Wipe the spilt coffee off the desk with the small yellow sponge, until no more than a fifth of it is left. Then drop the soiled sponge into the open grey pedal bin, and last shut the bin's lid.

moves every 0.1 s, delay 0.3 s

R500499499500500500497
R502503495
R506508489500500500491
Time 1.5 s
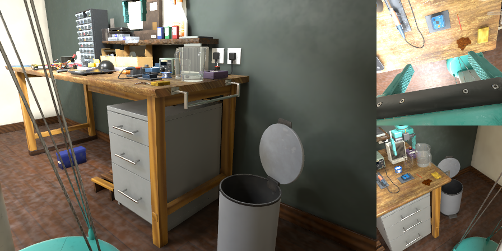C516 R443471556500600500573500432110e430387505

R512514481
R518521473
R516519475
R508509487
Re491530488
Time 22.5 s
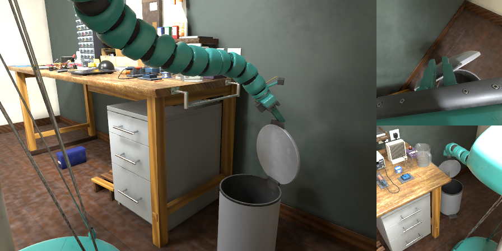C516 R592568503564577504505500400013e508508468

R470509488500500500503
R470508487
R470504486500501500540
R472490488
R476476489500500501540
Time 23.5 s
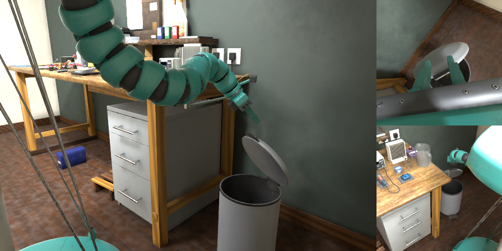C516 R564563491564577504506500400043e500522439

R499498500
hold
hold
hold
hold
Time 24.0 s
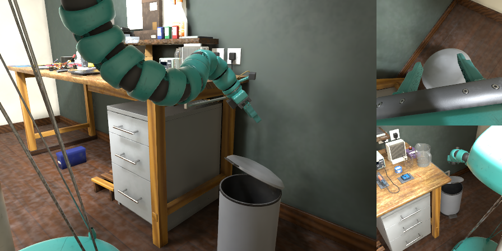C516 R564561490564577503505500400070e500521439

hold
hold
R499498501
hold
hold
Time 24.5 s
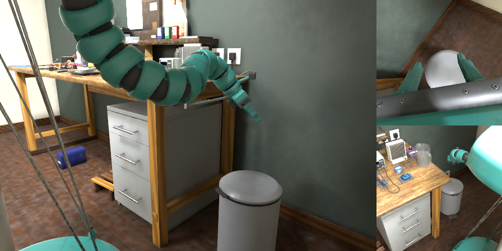C516 R564561490564577503505500400070e500521439

hold
hold
hold
hold
hold
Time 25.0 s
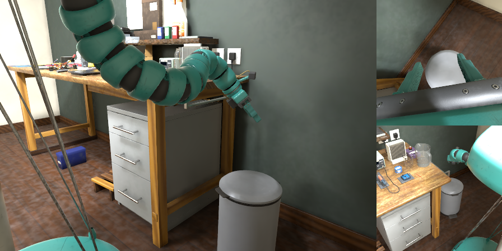C516 R564561491564577503505500400070e500521439

hold
hold
hold
hold
hold
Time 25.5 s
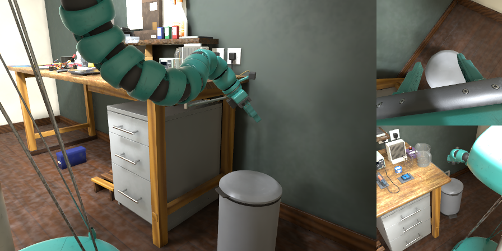C516 R564561491564577503505500400070e500521439

hold
hold
hold
hold
hold
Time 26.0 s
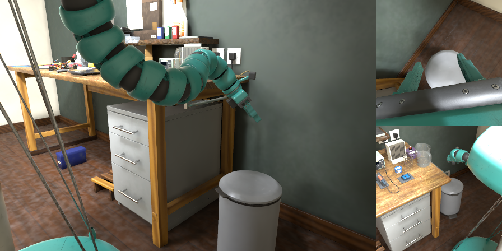C516 R564561491564577503505500400070e500521439

done
